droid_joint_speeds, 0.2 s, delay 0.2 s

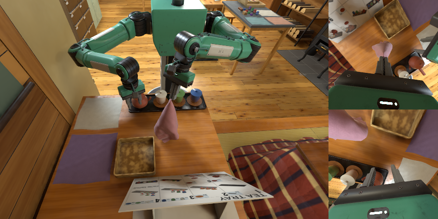R joints 79 49 -71 101 -95 102 -156, 593 -272 175, 0 0 -100, 44 -90 0, 46. L joints 93 5 -74 73 82 -93 22, 664 -95 288, 18 -18 -97, -70 -71 0, 2. Torso joints 527. Base. Camera 1104 -180 725, -64 7 -76, 9 100 2

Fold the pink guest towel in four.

[-0.05, 0.04, -0.01, 0.02, -0.03, -0.05, -0.06, 0.58, -0.09, 0.05, -0.17, 0.08, 0.01, 0.06, 0.03, 0.96, 0.029, 0.000, 0.000, 0.00]
